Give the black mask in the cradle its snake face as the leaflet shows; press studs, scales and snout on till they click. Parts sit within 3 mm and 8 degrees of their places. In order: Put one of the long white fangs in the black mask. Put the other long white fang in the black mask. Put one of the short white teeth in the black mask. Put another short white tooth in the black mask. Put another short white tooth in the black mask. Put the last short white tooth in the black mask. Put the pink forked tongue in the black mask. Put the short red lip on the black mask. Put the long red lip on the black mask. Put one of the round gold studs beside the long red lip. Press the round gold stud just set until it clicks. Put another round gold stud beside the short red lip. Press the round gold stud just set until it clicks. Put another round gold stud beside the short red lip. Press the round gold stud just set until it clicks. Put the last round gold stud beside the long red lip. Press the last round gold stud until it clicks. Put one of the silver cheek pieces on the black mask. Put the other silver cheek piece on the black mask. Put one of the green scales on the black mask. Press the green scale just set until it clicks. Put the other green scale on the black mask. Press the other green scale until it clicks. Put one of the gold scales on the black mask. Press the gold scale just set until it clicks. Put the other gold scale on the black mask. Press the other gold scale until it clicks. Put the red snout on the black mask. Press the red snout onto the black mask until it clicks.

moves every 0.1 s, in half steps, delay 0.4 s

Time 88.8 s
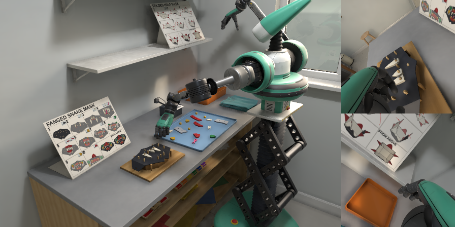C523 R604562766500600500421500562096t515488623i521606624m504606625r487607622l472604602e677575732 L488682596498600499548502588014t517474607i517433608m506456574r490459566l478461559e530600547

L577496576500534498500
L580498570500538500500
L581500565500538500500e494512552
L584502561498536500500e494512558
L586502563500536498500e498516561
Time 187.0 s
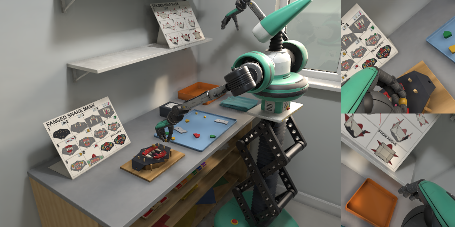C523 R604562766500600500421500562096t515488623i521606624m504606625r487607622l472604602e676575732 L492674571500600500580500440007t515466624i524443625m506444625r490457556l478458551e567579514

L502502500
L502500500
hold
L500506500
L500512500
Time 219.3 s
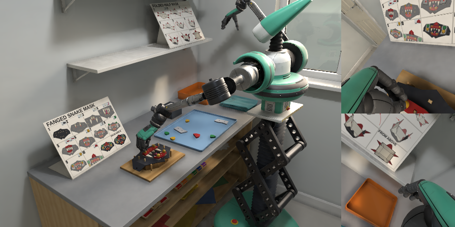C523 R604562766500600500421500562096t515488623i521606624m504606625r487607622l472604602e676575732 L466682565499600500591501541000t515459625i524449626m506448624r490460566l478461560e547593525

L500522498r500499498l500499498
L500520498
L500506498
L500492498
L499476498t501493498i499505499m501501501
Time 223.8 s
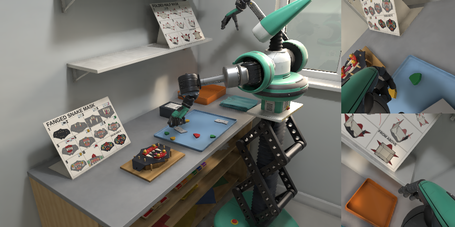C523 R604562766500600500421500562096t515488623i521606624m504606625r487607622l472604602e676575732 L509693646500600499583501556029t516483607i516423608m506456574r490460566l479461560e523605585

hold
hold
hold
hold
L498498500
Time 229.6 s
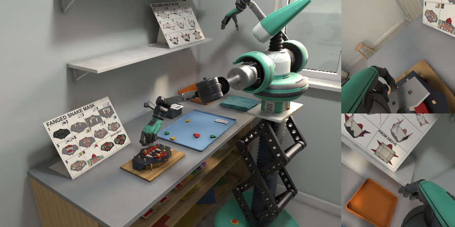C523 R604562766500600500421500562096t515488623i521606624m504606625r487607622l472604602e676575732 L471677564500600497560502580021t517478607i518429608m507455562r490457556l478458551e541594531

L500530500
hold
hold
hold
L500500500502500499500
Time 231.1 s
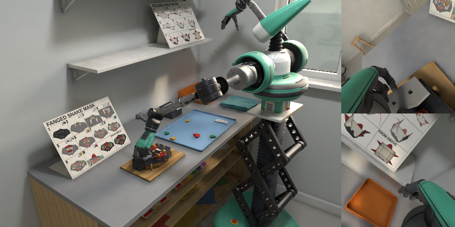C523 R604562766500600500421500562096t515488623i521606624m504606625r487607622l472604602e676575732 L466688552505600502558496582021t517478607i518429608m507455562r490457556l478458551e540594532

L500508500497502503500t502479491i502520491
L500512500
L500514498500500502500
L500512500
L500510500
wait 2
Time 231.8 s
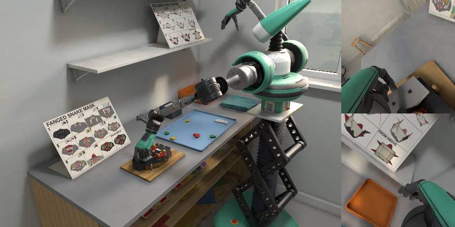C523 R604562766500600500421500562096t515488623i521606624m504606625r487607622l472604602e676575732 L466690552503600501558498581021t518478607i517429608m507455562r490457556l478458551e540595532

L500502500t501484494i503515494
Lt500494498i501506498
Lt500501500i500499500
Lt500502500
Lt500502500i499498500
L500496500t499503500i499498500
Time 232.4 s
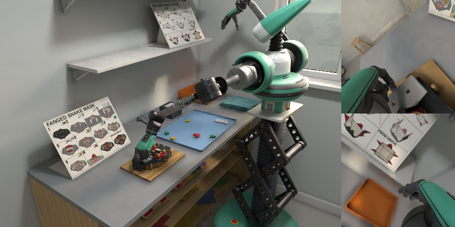C523 R604562766500600500421500562096t515488623i521606624m504606625r487607622l472604602e676575732 L466691552502600501559498581021t518478607i517429608m507455562r490457556l478458551e539595533

L500484500t499503500i499497500
L500472500t500501500i500497500m500501503r500502502l500501502
L500466500t500500499m500501506r500501504l501502503
L500468500r500502507l501502506
L500480500t499500500m500500506
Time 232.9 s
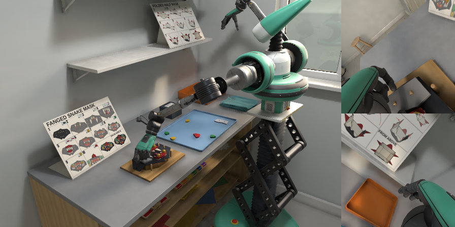C523 R604562766500600500421500562096t515488623i521606624m504606625r487607622l472604602e676575732 L466691552503600501558498581024t517481607i516427608m507455562r490457556l478458551e539595533

Lt499500500m500500506r500500504l500500503
Lr500500502l500500502
Lr500500502l500500502
L502496500t500502500i500498499m499500501
L508478508500506500500
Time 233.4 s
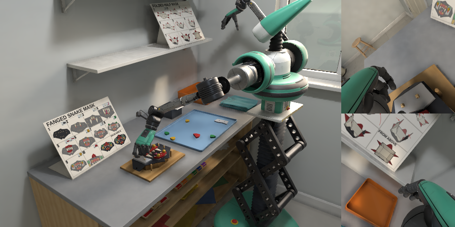C523 R604562766500600500421500562096t515488623i521606624m504606625r487607622l472604602e676575732 L466684552503600501558498581026t517482606i516424608m507456569r490459562l479461557e541594530

L514462518500514500500m500500501r500501501
L527466535500524500500
L538482548502532500500
L544492556502536500500
L544496556502538500500
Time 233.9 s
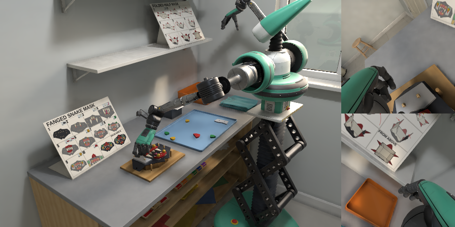C523 R604562766500600500421500562096t515488623i521606624m504606625r487607622l472604602e676575732 L466682553503600500560498580028t516483607i516423607m506456574r490459565l478461559e542593529

L544500556502538500500
L544500556502538500500
L544500558502538500500e510502492
L544500558502538500500e510504492
L544500558502538500500
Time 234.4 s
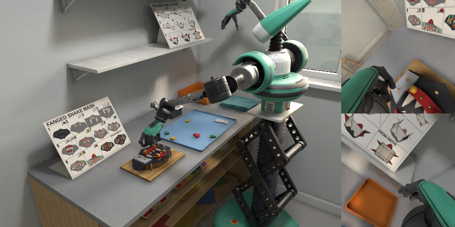C523 R604562766500600500421500562096t515488623i521606624m504606625r487607622l472604602e676575732 L476677565502600500580498560029t516483607i516422607m506456574r490460566l478460559e548591524

L544498558502538500500
L546500558500538500500
L545500560500538500500
L543500560502538500500
L543498560502538500500
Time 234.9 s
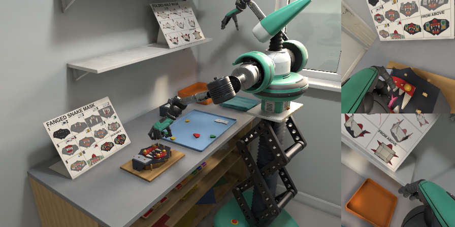C523 R604562766500600500421500562096t515488623i521606624m504606625r487607622l472604602e676575732 L488677580502600501596498528029t516483607i516422607m506456574r490460566l478460559e551590522

L545498560502538500500
L545500560502538500500
L545500562502538500500
L545500562502538500500
L545500562500538500500
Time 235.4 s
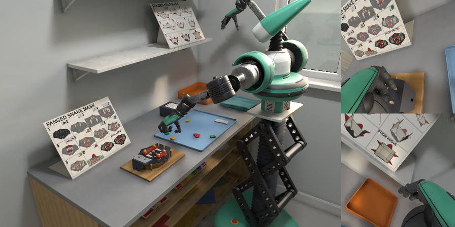C523 R604562766500600500421500562096t515488623i521606624m504606625r487607622l472604602e676575732 L499677596502600500600498493029t516483607i516422607m506456574r490460566l478460559e550590522

L546498564500538500500
L546498564502538500500
L549500563502538500500
L551500563500538500500
L551498563500538500500
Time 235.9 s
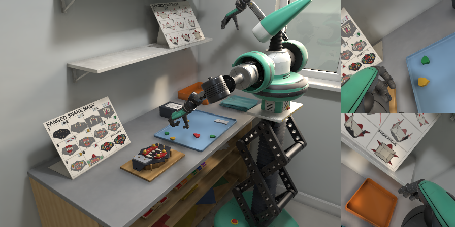C523 R604562766500600500421500562096t515488623i521606624m504606625r487607622l472604602e676575732 L512677613502600500591499459029t516483607i516422607m506456574r490460566l478460559e546592526

L553498562502538500500
L556500560502538500500
L558502559502538500500
L560504557500538500500e469512546
L563506554500538500500e469510552
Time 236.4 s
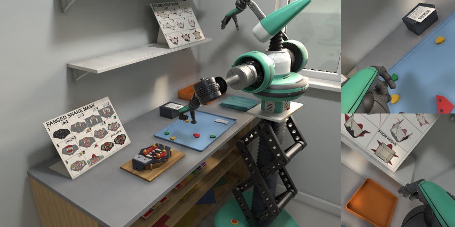C523 R604562766500600500421500562096t515488623i521606624m504606625r487607622l472604602e676575732 L525677630501600500571499430029t516483607i516422607m506456574r490460566l478460559e538595534

L561508554502538500500
L562514552502538500500
L562518552500538500500
L560522549500538500500
L560524549502538500500
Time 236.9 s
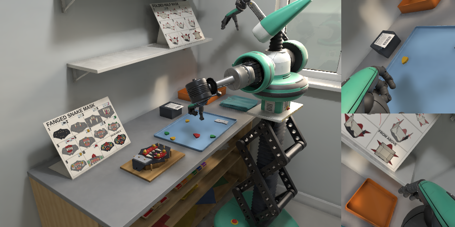C523 R604562766500600500421500562096t515488623i521606624m504606625r487607622l472604602e676575732 L541678646501600500542500409029t516483607i516422607m506456574r490460566l478460559e530599546

L558526549502538500500e485514572
L558528549500538500500
L556528548500538500500
L556528548500538500500
L556528548502538500500
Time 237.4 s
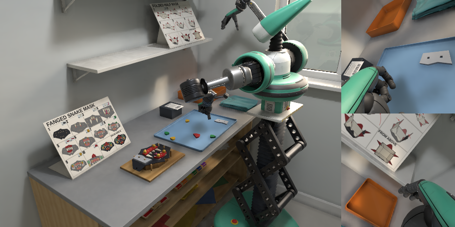C523 R604562766500600500421500562096t515488623i521606624m504606625r487607622l472604602e676575732 L557684660501600500508500400029t516483607i516422607m506456574r490460566l478460559e525605563

L554528548502538500500
L551526545500536500500e510494587
L548524542500534500500e515488586
L541520534502528500500e516488572
L531516526502520500500
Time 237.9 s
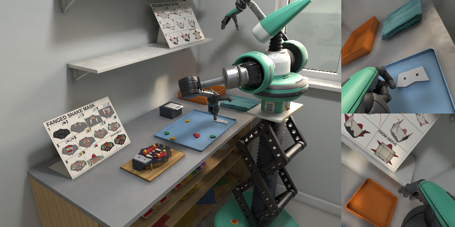C523 R604562766500600500421500562096t515488623i521606624m504606625r487607622l472604602e676575732 L573692673500600500472500404029t516483607i516422607m506456574r490460566l478460559e523608585

L515508514500512500500
hold
hold
L500500498
hold
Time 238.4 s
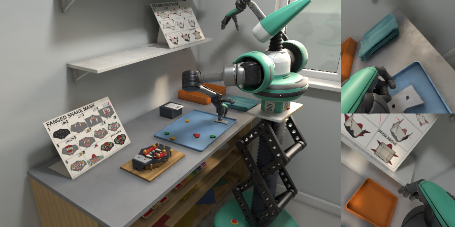C523 R604562766500600500421500562096t515488623i521606624m504606625r487607622l472604602e676575732 L585698683500600500447500415029t516483607i516422607m506456574r490460566l478460559e527606606

hold
L502500500
hold
hold
hold
L500510502
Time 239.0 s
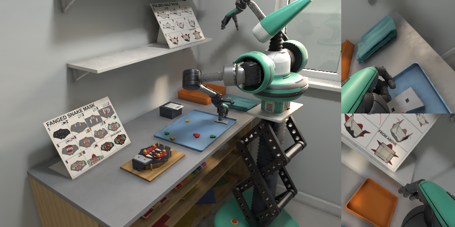C523 R604562766500600500421500562096t515488623i521606624m504606625r487607622l472604602e676575732 L585698684500600500445500417029t516483607i516422607m506456574r490460566l478460559e527605607

L499520504
L498526501
L498526500
L500522500
L500516500
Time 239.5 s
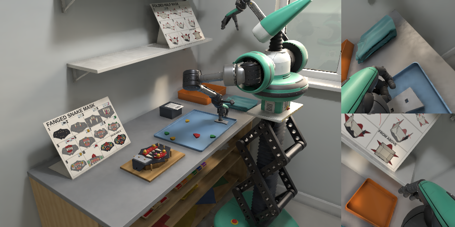C523 R604562766500600500421500562096t515488623i521606624m504606625r487607622l472604602e676575732 L586700684500600500445500417029t516483607i516422607m506456574r490460566l478460559e528606607

L500508500
hold
L500504500
hold
Lt500498500i500502501
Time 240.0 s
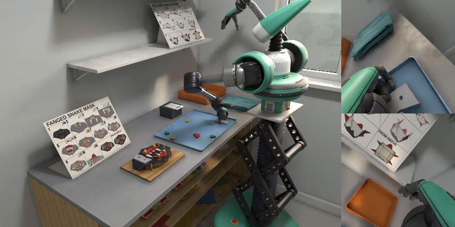C523 R604562766500600500421500562096t515488623i521606624m504606625r487607622l472604602e676575732 L585705685500600500445500417029t516483607i516422607m506456574r490460566l478460559e529610609

Lt500495500i500504501
L500502500i500505501
Lt500496500i500505501
Lt501498500i501505501
Lt500501500i500501500
L499500498t500495498i501507497m500500498r500500499l500500499
L499494498t501487496i502513495m500500497r500500497l500500498
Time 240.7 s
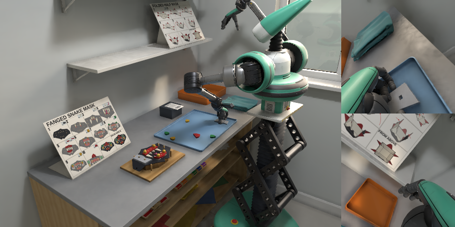C523 R604562766500600500421500562096t515488623i521606624m504606625r487607622l472604602e676575732 L585705685500600500445500417023t516479607i516426607m506456574r490460566l478460559e529610609

L500484498t502481494i503518492m500500497l501500497
L500470500m500500497r500500497
L500464498t502480493m500500497r500500497l501499498
L500474498t501485495i502513496m500500497l501499498
Lt500490496i501509498m500500497r500500497l500500498
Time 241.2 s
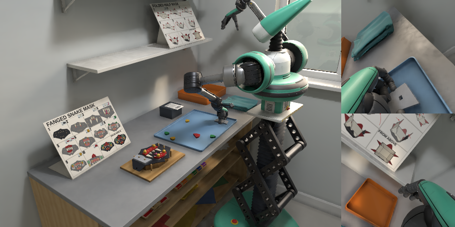C523 R604562766500600500421500562096t515488623i521606624m504606625r487607622l472604602e676575732 L585704685500600500445500417021t516479607i517429607m506456572r490460564l478460558e529610608

L500498502m500500497l500500498
L500498502m500500497r500499497l500500498
L497496497t501490497m500500497l500499498
L484486482
L466474461m500499498r500499498l500499498
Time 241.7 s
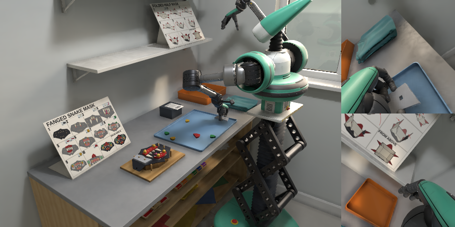C523 R604562766500600500421500562096t515488623i521606624m504606625r487607622l472604602e676575732 L585699684500600500445500416021t516478607i517429608m507456568r490460560l479460554e528606607

L449462445e475446443
L439454436500502500500t501489496i502510496r499499499e475446422
L434452431t501487495i502512495m500500499r499498499e481466399
L435454429t501485495i502514494e489478389
L433456429500502500500t501483494i503516493e500480389
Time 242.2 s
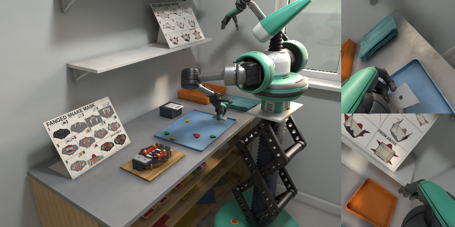C523 R604562766500600500421500562096t515488623i521606624m504606625r487607622l472604602e676575732 L580695679500600500445500417021t517478607i517429608m507455564r490459557l478459551e525603603

L433458427t501481493i503518492e510488381
L432466424498502500500t502479492i504520491e519498383
L430474424
L428484423498502500500
L424490422t502479491
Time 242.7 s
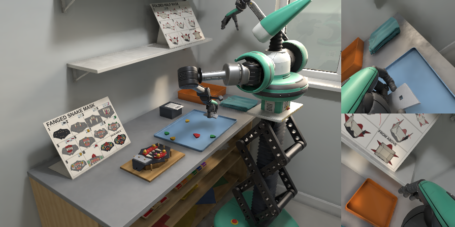C523 R604562766500600500421500562096t515488623i521606624m504606625r487607622l472604602e676575732 L562683661499600501444501417021t517478607i517429608m507455563r490457556l478458551e521593576

L424496422500502502500
L424500422500504502500
L424502422
L424500422
L424500420
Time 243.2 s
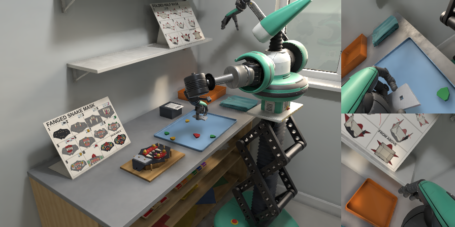C523 R604562766500600500421500562096t515488623i521606624m504606625r487607622l472604602e676575732 L543677640499600501443500418021t517478607i519430608m507455563r490457556l478458551e529594548

L424500422500502500500
L424502422
L424500422498502501500
L424500422498502501500
L426500423
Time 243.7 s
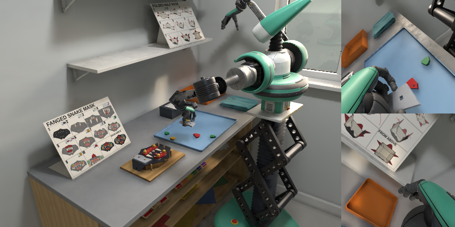C523 R604562766500600500421500562096t515488623i521606624m504606625r487607622l472604602e676575732 L523677619499600501442500419021t517478607i519430608m507455563r490457556l478458551e538594534

L426502423
L425506425500502502500
L432518430
L442530441
L463542465
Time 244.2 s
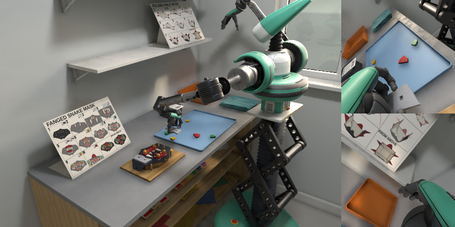C523 R604562766500600500421500562096t515488623i521606624m504606625r487607622l472604602e676575732 L503677599498600501441500420021t517478607i519430608m507455563r490457556l478458551e541594530

L487546487t503481493i502517492
L499532498t503479491i502519490
Lt503481493i501518492
Lt502482493i501517493
L502498500t501486495i501512495
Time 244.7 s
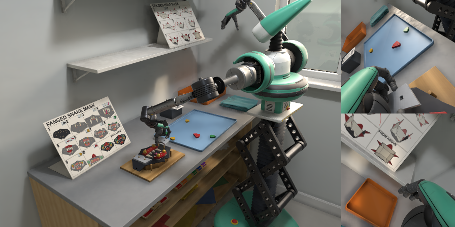C523 R604562766500600500421500562096t515488623i521606624m504606625r487607622l472604602e676575732 L488685584498600501440500420021t517478607i519430608m507455563r490457556l478458551e537595535

Lt500490496i501508497l500499500
L499504504498498500500
L496506507499496498500
Li501509497
L500502502
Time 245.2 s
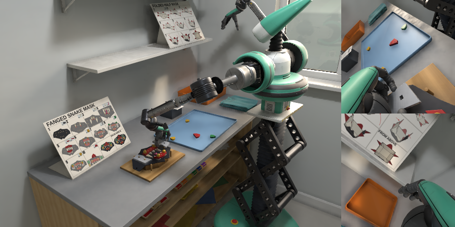C523 R604562766500600500421500562096t515488623i521606624m504606625r487607622l472604602e676575732 L489688584498600501440499420021t518479607i517430608m507455563r490457556l478458551e536596537

hold
hold
L500504498502504500500
L500508498503508503500
L500512498503508503500
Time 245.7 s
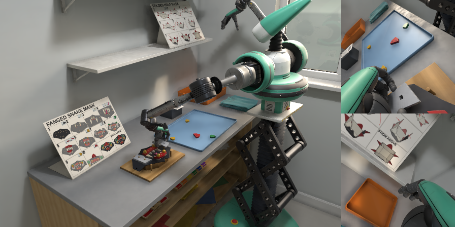C523 R604562766500600500421500562096t515488623i521606624m504606625r487607622l472604602e676575732 L488689585499600500441499419021t518478607i517429608m507455563r490457556l478457551e535596538

L500512500
L500508500
hold
L500500500
Lt499490497
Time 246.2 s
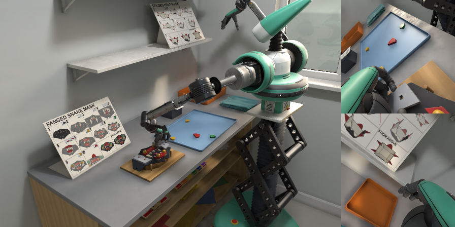C523 R604562766500600500421500562096t515488623i521606624m504606625r487607622l472604602e676575732 L488691585497600502438500422021t518478607i517429608m507455563r490457556l478457551e534597539

Lt499493498i501507498
Lt500497499i501503499
L500498500t501501500i500499500
hold
Lt500503500i499498500
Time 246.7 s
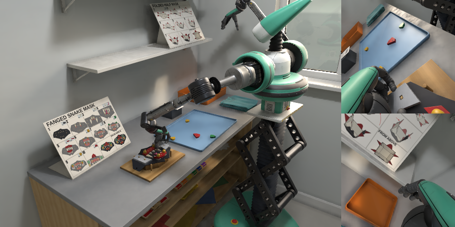C523 R604562766500600500421500562096t515488623i521606624m504606625r487607622l472604602e676575732 L488691585497600503438500422021t518478607i517429608m507455563r490457556l478457551e534597540

Lt499503500i499498500
L500496500t499504500i499497500
L500484500t499501500i500497500m500501504r500502504l500501501
L500472500m500501506r500501504l500502503
L502466500m500500507r500502507l501503506
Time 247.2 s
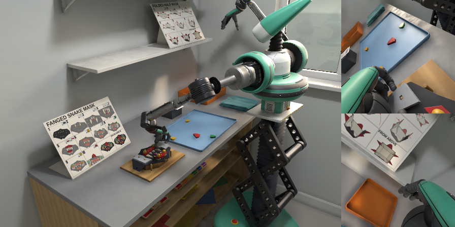C523 R604562766500600500421500562096t515488623i521606624m504606625r487607622l472604602e676575732 L488691585497600503438500422024t518480607i516427608m507455563r490457556l478457551e534597540

L500468498t499499500m500500506r500500504l501503505
L500480500m500500506r500500503l501501504
L500492500r500500502l501500503
Lr500500502
Lr500500502
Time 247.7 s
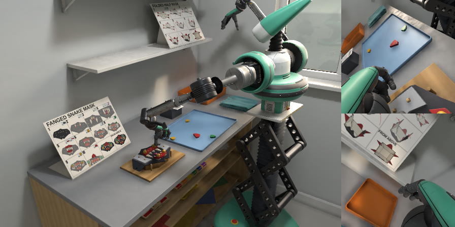C523 R604562766500600500421500562096t515488623i521606624m504606625r487607622l472604602e676575732 L488686585497600503438500422027t517482607i516424608m507456569r490459561l478460555e536596537

L501496502t500497499i500503499r500501502l500500501
L513478507
L527460517500498500500t500491498i501509497m500500498r500501499l500500499
L553466535500496498500t500499500i500501500m499500500r500501500l501500500
L578482553499496498500t501494498i501507498m500500499r500500499l500500499
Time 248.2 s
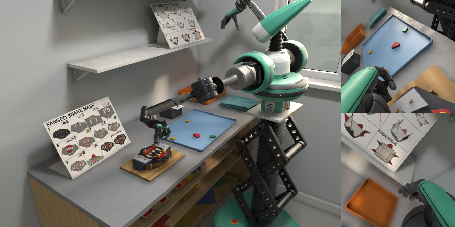C523 R604562766500600500421500562096t515488623i521606624m504606625r487607622l472604602e676575732 L488684585497600502438500422026t516482607i516424608m507456574r490459565l479461559e536595536

L590494561499496498500t500504501i499497502m500500501r500500501l500500501
L592498563500494498500t500502501m500500501
L594500563500494498500
L594500563500494498500i500499500
L592500561500494498500
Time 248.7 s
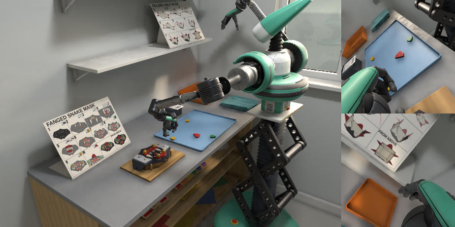C523 R604562766500600500421500562096t515488623i521606624m504606625r487607622l472604602e676575732 L501677594498600502440500420016t517475605i517432606m506456573r490460565l479461559e542594530

L592504561500496498500
L590514562500496498500
L589526560500494498500
L585540557499494498500
L580552554
